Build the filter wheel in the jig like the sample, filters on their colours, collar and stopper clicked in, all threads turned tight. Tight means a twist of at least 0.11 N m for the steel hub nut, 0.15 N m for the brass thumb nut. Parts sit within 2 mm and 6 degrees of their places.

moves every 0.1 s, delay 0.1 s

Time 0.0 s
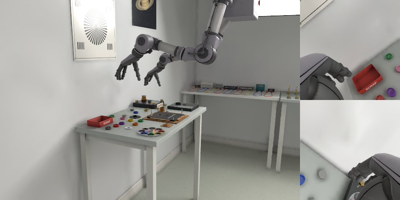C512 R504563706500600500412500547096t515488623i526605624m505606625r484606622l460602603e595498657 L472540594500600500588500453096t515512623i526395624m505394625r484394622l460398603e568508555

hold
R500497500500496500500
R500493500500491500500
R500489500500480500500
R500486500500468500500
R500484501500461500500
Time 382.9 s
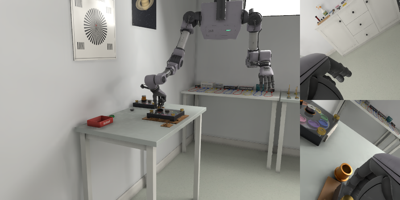C512 R514599680500600501559499581020t515529625i522563625m505564625r489540566l473538560e548523715 L676561635500600500531500595096t515512623i526395624m505393625r484394622l460398603e699523737

Rt500506499i500500499m500500499
Rt501511498i500499499m500498499r500500498l500500498
R500501499500501500500t501512497i500498498m500497498r500500497
R500501500500518501500t501509498i500497499m500497499r500500497l500500497
R501501501499541501500i500496499m500496499r500500497
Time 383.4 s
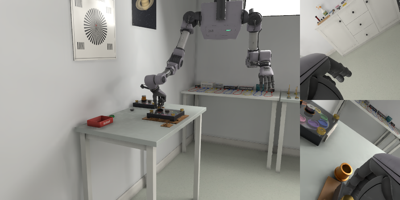C512 R514599680500600501566500575017t515531624i522562625m505563625r489540563l473538557e546522716 L676561635500600500531500595096t515512623i526395624m505393625r484394622l460398603e699523737

R501500502499555500500i500495499r500500497l500500498
R501500501499559499500t501509498i500494499m500495499r500500497l500500498
R501500501499560500500t502510497m500495498r500501497l500500498
R501500500499560500500t502511497i499494498r500501497l500501498
R501501500498560500500l500501498
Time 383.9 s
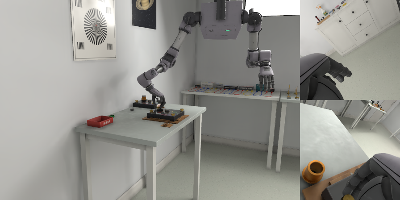C512 R514599680498600501600502491017t514531624i522562625m505563625r488541559l473538554e536521734 L676561635500600500531500595096t515512623i526395624m505393625r484394622l460398603e699523736

R501501500498560500500m500495498r500501498l500501498
R501500500498561500500l500501498
R500500499498559500500
R500500499498556501500
R500500499498553501500
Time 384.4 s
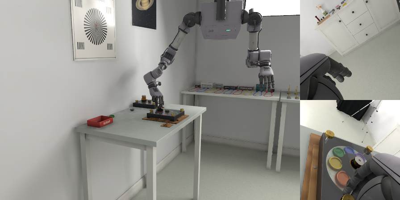C512 R515599680499600501539502408016t515531624i522562625m505563625r488542556l472539551e536517763 L676561635500600500531500595096t515512623i526395624m505393625r484394622l460398603e699523736

R500500499498550501500
R500500499499549502500
R499500499499548502500
R499500499499551502500
R499500500500552502500
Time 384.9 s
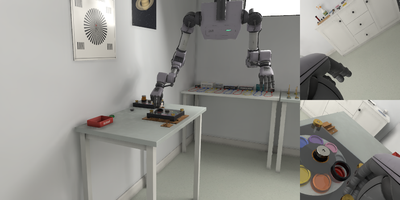C512 R515599680500600500443500418016t515531624i522562625m505563625r488542556l472539551e563524768 L676561635500600500531500595096t515512623i526395624m505393625r484394622l460398603e698523737

R499501500500554502500
R498501500500556501500
R498500500500559501500
R498500500500560501500
R498500501500560501500
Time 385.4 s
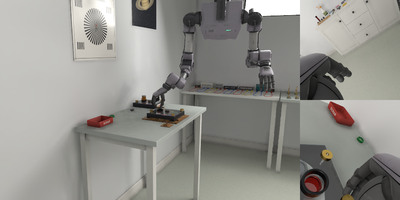C512 R514599679499600501400499496016t515531624i522562625m505562625r488542556l472539551e575529754 L676561635500600500531500595096t515512623i526395624m505393625r484394622l460398603e698523737

R498500501500559501500
R499500501501560500500
R499500502501560500500
R499500502500560500500
R499500502500559500500
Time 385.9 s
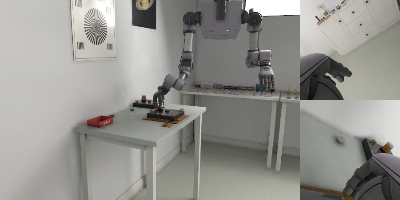C512 R514599680499600500459499591016t515530624i522562625m505562625r488542556l472539551e566529723 L676561635500600500531500595096t515512623i526395624m505393625r484394622l460398603e699523737

R499500502501544499500
R500500501501520499500
R500500501
hold
Rt501511497m500496499r500501500l500501499
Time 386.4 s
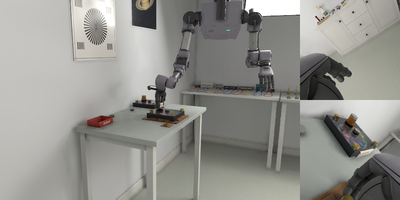C512 R514599680499600501498499600017t515530624i522561625m505562625r488542556l472539551e559526716 L676561635500600500531500595096t515512623i526395624m505393625r484394622l460398603e699523737

R500500501500499500500t500505499i500497500m500498500
R500500501500497500500t500499500i500501500m500500499r500499500l500499500
R500500501500493500500m500501500r500499500l500499501
R500499500500489499500
R500499500500476499500t500500499i500501500m500501500
R500499499500458500500t500499500i500502500m500502500
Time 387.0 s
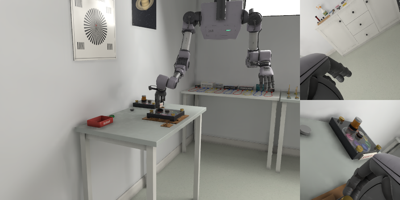C512 R514599680500600502489498599020t515528625i522562625m505563625r488542556l472539551e561527717 L676561635500600500531500595096t515512623i526395624m505393625r484394622l460398603e699523737

R502500500500446500500t500498500i500503500m500502500
R502500500500443500500t500498500
R501499500500442500500t500499500
R501499499500441500500i500501500r500499504l500499503
R501500500500441500500t500501500i500501500m500501500r500499505l500499505
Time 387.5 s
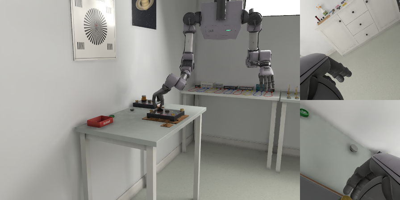C512 R514599680500600502415499552025t515526624i522565625m505566625r488542556l472539552e573531735 L676561635500600500531500595096t515512623i526395624m505393625r484394622l460398603e699523737

R500500500499441500500t500501500r500499505
R500500500499441500500r500499506l500499504
R501499500499441500500i500501500l500499503
R501499500499443500500r500500503
R500499500499447499500l500500501
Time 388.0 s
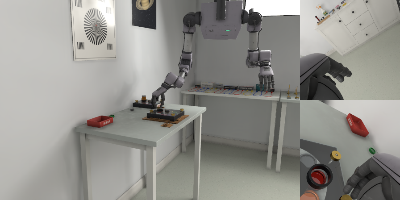C512 R515599680498600502418500442025t515527624i522567625m505567625r489540565l473537558e569526764 L676561635500600500531500595096t515512623i526395624m505393625r484394622l460398603e699523736

R500499500499448499500r500500501
R500499500499449499500
R500499500500449499500
R500498500500450499500
R500498500500450498500
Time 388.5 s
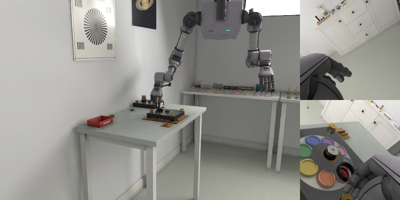C512 R515599680498600501489501401025t515527624i522567625m505567625r489540566l473537559e551520771 L676561635500600500531500595096t515512623i526395624m505393625r484394622l460398603e699523737

R499499500500448498500
R499499499500445498500
R500498499500442498500
R500498499501442498500
R500498499501442499500
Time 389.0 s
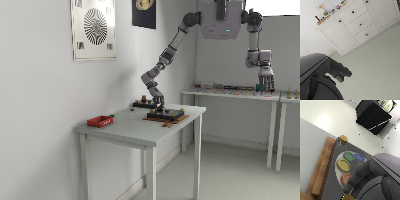C512 R514599681498600500576502435025t515527624i522567625m505567625r489540566l473537559e533517756 L676561635500600500531500595096t515512623i526395624m505393625r484394622l460398603e698523737

R500499499501442499500
R499500499502441499500
R499500499502442499500
R500500499502442499500
R501501499502443500500
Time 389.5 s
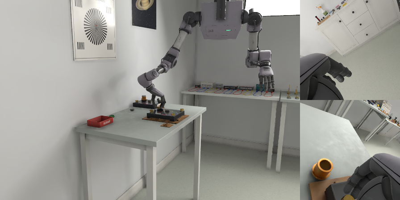C512 R514599681499600499594501535025t515527624i522567625m505567625r489540566l473537559e539521726 L676561635500600500531500595096t515512623i526395624m505393625r484394622l460398603e698523737

R501501498502458500500
R501500499502481500500
hold
hold
hold
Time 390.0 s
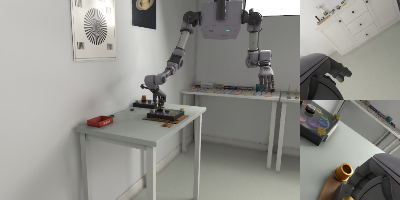C512 R514599681500600501559499581025t515527624i522567625m505567625r489540566l473537559e548523715 L676561635500600500531500595096t515512623i526395624m505393625r484394622l460398603e698523737

hold
Rt500503500i500499500m500498500
Rt500505500i500496500m500495500
Rt500505500
R500500500t500499500i500496500m500495500
Rt500499500i500496501m500500499
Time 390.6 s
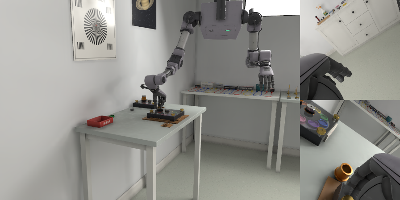C512 R514599680500600501559499580020t515529625i522564625m505563625r489540566l473537559e548523715 L676561635500600500531500595096t515512623i526395624m505393625r484394622l460398603e699523737

Ri500496500m500500499
Ri499495500m500501500
Rt500503499i500498499
Rt501508498i500496498m500498499r500500499l500500499
Ri500497499r500500497l500500498
R500500500499507500500t500506499i500496499l500500497
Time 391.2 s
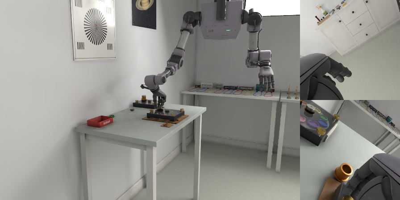C512 R514599680500600501559499580018t515529624i522560625m505563625r489540565l473537558e548523715 L676561635500600500531500595096t515512623i526395624m505393625r484394622l460398603e699523737

R500500500499529501500t500507499m500498500r500500497
R501500501499549501500t501508498i500495498m500497499r500500497l500500498
R501500500499557500500t501509498i500494498m500496499r500500497l500500498
R501500500499559499500m500495498r500500497l500500498
R501500500499559499500t502510497i499493498r500501497l500501498
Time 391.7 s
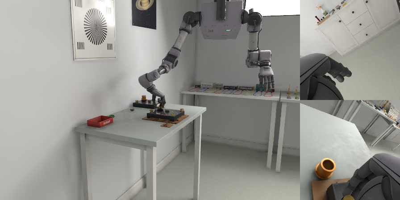C512 R514599681499600501599501514017t514530624i522560625m505563625r489540560l473537554e537521731 L676561635500600500531500595096t515512623i526395624m505393625r484394622l460398603e699523737

R500500500498561500500t502511497m500495498l500501498
R500500499498559500500r500501498l500501498
R500500499498559500500r500501498
R500500499498559501500l500501499
R500500500498559501500
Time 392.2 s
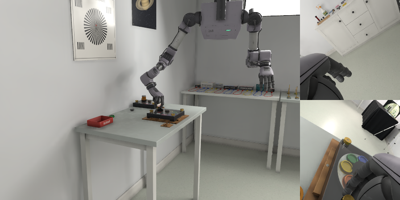C512 R515600680499600501566502425016t515531624i522560625m505563625r488541557l473539552e534517756 L676561635500600500531500595096t515512623i526395624m505393625r484394622l460398603e699523736

R499500499498554501500r500501499l500501499
R499500499498552501500
R499500500499550501500
R499500500499549502500
R499500500500550502500
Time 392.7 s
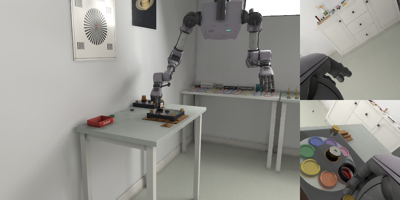C512 R515599680500600501476501403016t515531624i522561626m505563625r488543556l472540551e551520770 L676561635500600500531500595096t515512623i526395624m505393625r484394622l460398603e699523737

R499500500500550502500
R498500500500552501500
R498500500500555501500
R498500501500558502500
R498500501500559502500
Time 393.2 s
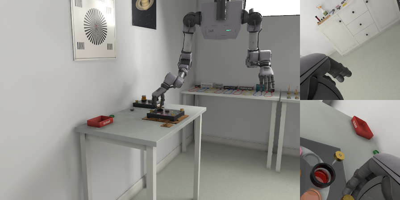C512 R514600679500600501406500465016t515531624i522561626m505563625r488543556l472540551e572528760 L676561635500600500531500595096t515512623i526395624m505393625r484394622l460398603e698523737

R498500501500559501500
R499500501500559501500
R499500502500559501500
R499500502500559500500
R499500502500559500500t501510498l500501500
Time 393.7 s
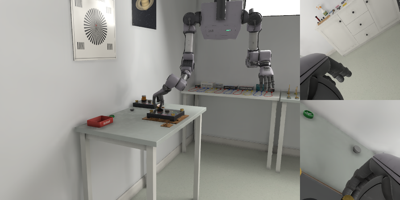C512 R514600679499600500425499566016t515530624i522560625m505562625r488543556l472540551e573531734 L676561635500600500531500595096t515512623i526395624m505393625r484394622l460398603e698523737

R500500502501559500500t501511497
R500500502501554499500
R500499501501533499500
hold
R501500501500502500500t501510498i500494498m500496499
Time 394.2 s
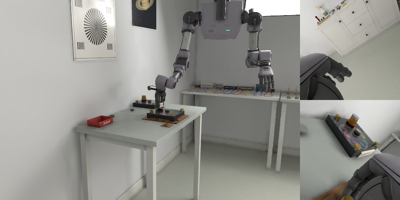C512 R514600680500600501498499600016t515530624i522560625m505563625r488543556l472541551e560526716 L676561635500600500531500595096t515512623i526395624m505393625r484394622l460398603e699523737

Rt501508498i500495498m500497499
Rt501510497i500494498
R500500500500499500500t501508498i500496499
R500500500500497500500t500502500i500499500m500499500
R501500500500494500500t500499500i500501500m500501500
R501499500500491500500
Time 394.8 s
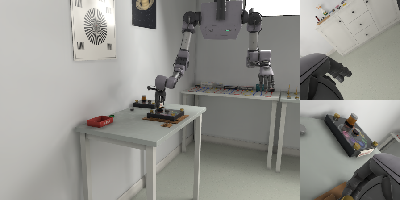C512 R514600680500600501497499600017t515529625i522560625m505563625r488543556l472541551e559526716 L676561635500600500531500595096t515512623i526395624m505393625r484394622l460398603e699523737

R500499500500484500500t500499500i500501500m500501500
R500499500500467500500i500501500m500502500
R501499500500451499500t500497500i500503500m500503500
R502499500500444500500m500502500
R501499500500441500500
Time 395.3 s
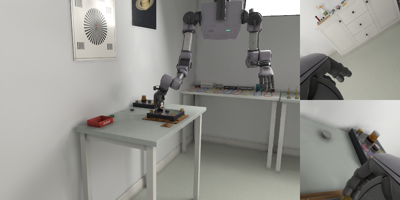C512 R514599680500600501453499588022t515526625i522563626m505565625r488543556l472541551e567529724 L676561635500600500531500595096t515512623i526395624m505393625r484394622l460398603e698523737

R500500499500442500500t500500499i500502500r500499502l500499502
R500500499500442501500t500501500i500503500r500499505l501498505
R501499500500442501500m500501500r500497506l501497506
R501499501500441500500t500501500i500501500r500498506l500498505
R500500500499442499500r500499505l500499503
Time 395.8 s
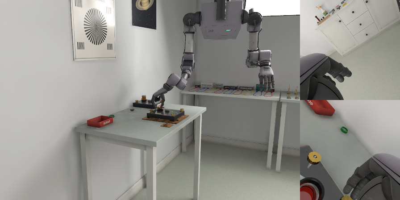C512 R514599680499600502400499501026t515526624i522567626m505566625r489541560l473538555e576530749 L676561635500600500531500595096t515512623i526395624m505393625r484394622l460398603e699523736

R500499500499443499500l500500502
R501499500499445500500r500500502
R500499500499449500500l500500501
R500499500499449499500
R499499501499450499500
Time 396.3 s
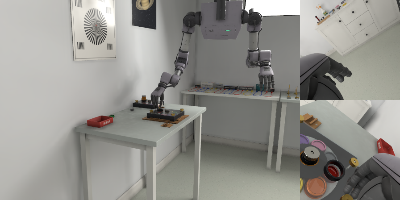C512 R515599680498600502446500416026t515526624i522567626m505567625r489540565l473537559e563524768 L676561635500600500531500595096t515512623i526395624m505393625r484394622l460398603e699523736

R500499501500450499500
R500499500500450499500
R500498499500449498500
R499498500501446498500
R499498500501442498500
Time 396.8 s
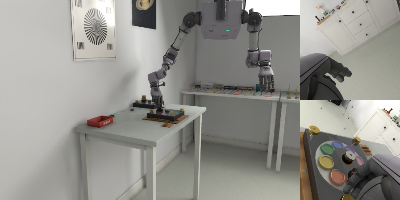C512 R515599680497600500534501406026t515526624i522567626m505567625r489540566l473537559e540517767 L676561635500600500531500595096t515512623i526395624m505393625r484394622l460398603e699523737

R499498499500441498500
R499498499501443498500
R500499500501442499500
R500499499501442499500
R500500499502443499500
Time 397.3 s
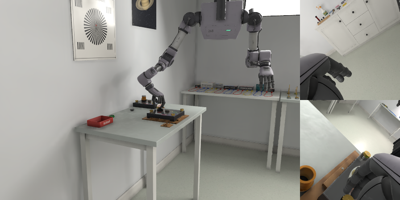C512 R514599681498600499599501483026t515526624i522567625m505567625r489540566l473537559e534520741 L676561635500600500531500595096t515512623i526395624m505393625r484394622l460398603e698523737

R499501499502443500500
R500501499502442500500
R500501499502449500500
R501500499502470500500
R500500500502490501500
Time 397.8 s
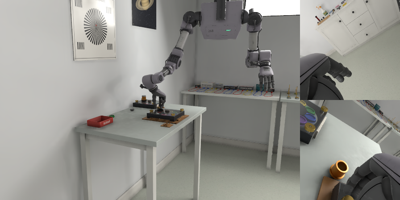C512 R514600680501600499562500578026t515526624i522567625m505567625r489540566l473537559e547523716 L676561635500600500531500595096t515512623i526395624m505393625r484394622l460398603e698523737

R499499500501498501500
hold
R500500500
Rt500502500i500497500m500498500
Rt500505500i499494500m500495500
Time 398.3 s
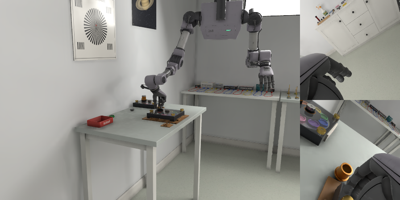C512 R514599680500600501559499581025t515527624i522566626m505567625r489540566l473537559e548523715 L676561635500600500531500595096t515512623i526395624m505393625r484394622l460398603e699523737

hold
Rt500499500i499494500m500495500
Rt500499500i499494500m500499500
Rt501504499i500498499m500499499
Rt501510498i500498499m500498499r500501498l500500498
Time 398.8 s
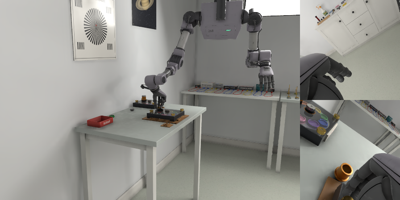C512 R514599681500600501559499580018t515528624i522560626m505562625r489540566l473537559e548523715 L676561635500600500531500595096t515512623i526395624m505393625r484394622l460398603e699523737

Rt501512497i500497498m500497498r500500497
R500500500500507500500t501509498m500497499r500500497l500500497
R500501501500529500500i500495498m500496499r500500497
R501501501499549500500r500500497l500500498
R501500501499557500500t501509498r500500497l500500498
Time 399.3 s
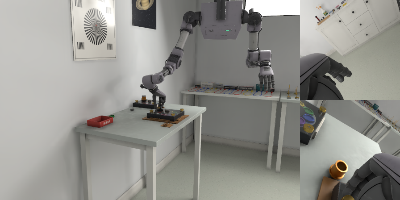C512 R514600680499600500585500552016t515530624i522561625m505563625r489540561l473537556e542522721 L676561635500600500531500595096t515512623i526395624m505393625r484394622l460398603e699523737

R501500500499559500500t501510498m500495498r500501497l500500498
R501500500499559500500t501511497i500494499m500494498r500501497l500501498
R501500500498559500500l500501498
R500500500498560500500r500501498l500501498
R500500499498559500500i499493498
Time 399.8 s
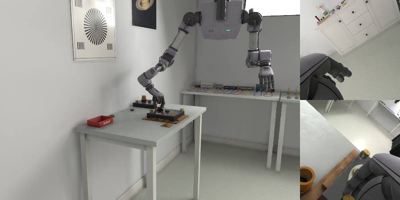C512 R515600680498600501591502459016t515531624i522561626m505563625r488541557l473538553e534519744 L676561635500600500531500595096t515512623i526395624m505393625r484394622l460398603e699523736

R500500499498559500500r500501499l500501499
R500500499498559501500
R499500499498556501500
R499500499498552501500r500501500l500501499
R499500500499550501500
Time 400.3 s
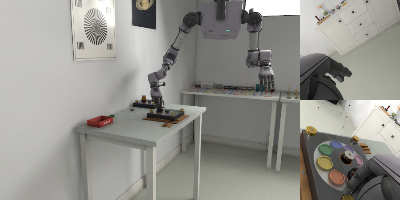C512 R515600680500600501512501401016t515531624i522561626m505563625r488542556l472539552e542518768 L676561635500600500531500595096t515512623i526395624m505393625r484394622l460398603e699523737

R499500500499549502500
R499500500500549502500
R499500500500550502500
R498500500500553501500
R498500500500556501500
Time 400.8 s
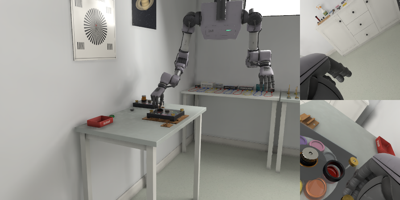C512 R515600679500600501423500437016t515531624i522561626m505563625r488543556l472540551e569526764 L676561635500600500531500595096t515512623i526395624m505393625r484394622l460398603e698523737

R498500501500559502500
R498500501500558502500
R498500501500560501500
R499500502500559500500
R499500502500559500500
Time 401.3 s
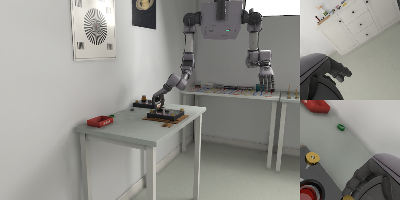C512 R514600679499600500404499529016t515530624i522560626m505562625r488543556l472540551e575530745 L676561635500600500531500595096t515512623i526395624m505393625r484394622l460398603e698523737

R499500502501558500500
R500500502501559500500
R500500502501558500500
R500499502501553500500
R500499501501532500500
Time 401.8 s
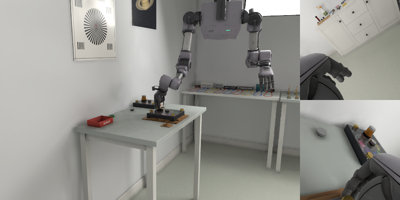C512 R514600680499600501479499598016t515530624i522560626m505562625r488543556l472540551e564528720 L676561635500600500531500595096t515512623i526395624m505393625r484394622l460398603e699523737

R501499501500511500500
hold
hold
R500500500500498500500t500508498i500496498m500496498
R500500500500495500500t500502500i500499500m500499500
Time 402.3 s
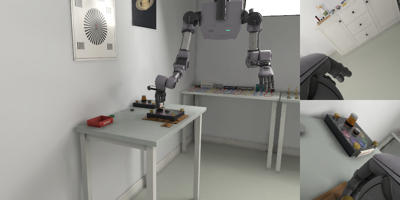C512 R514600680499600501497499600016t515530624i522560626m505562625r488543556l472540551e559526716 L676561635500600500531500595096t515512623i526395624m505393625r484394622l460398603e699523737

R500499500500491500500t500499500i500501500m500501500
R500498500500485500500
R500498500500468500500t500499500i500501500m500501500
R501499499500452500500i500501500m500501500
R502500500501443500500t500497500i500503500m500504500
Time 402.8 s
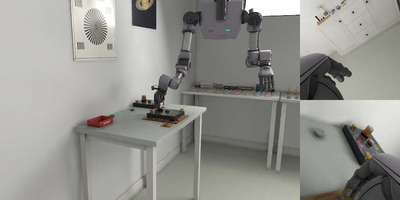C512 R513599680500600501462499593020t515527625i522562626m505563625r488543556l472540551e564528720 L675561635500600500531500595096t515512623i526395624m505393625r484394622l460398603e699523737

R501499500501442500500t500497500i500503500
R501499500500441500500t500498500
R501500500500442500500t500501500i500504500r500498504l500498504
R501500500500442500500r500499505l500499504
R500499500499441500500i500502500r500499505l500499505
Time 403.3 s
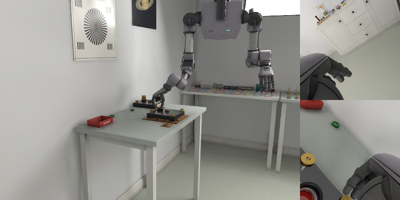C512 R514599680499600502400499504026t515526625i522567626m505567625r488542559l473539554e576530748 L676561635500600500531500595096t515512623i526395624m505393625r484394622l460398603e699523736

R500499500499441500500r500499505l500499505
R501499500499442500500t500501500r500499505
R501499500499445500500r500499504l500499503
R500499500499447499500
R499499500499450499500
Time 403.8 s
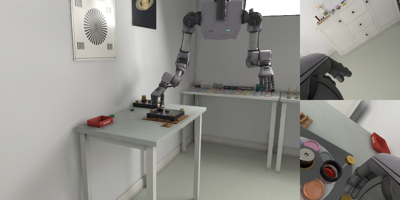C512 R515599680498600502437500422025t515527625i522567626m505567625r489540566l473537559e567526766 L676561635500600500531500595096t515512623i526395624m505393625r484394622l460398603e699523736

R499499500499450499500
R500499501500450499500
R500499500500450499500
R500498499500448499500
R500498500500445498500
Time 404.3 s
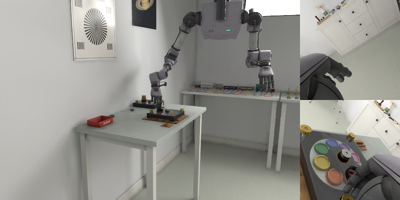C512 R515599680497600501522501403025t515527625i522567626m505567625r489540566l473537560e544518769 L676561635500600500531500595096t515512623i526395624m505393625r484394622l460398603e699523737

R499498500501442498500
R499498499501443498500
R499499499500442498500
R500499500501441499500
R499499500501442499500
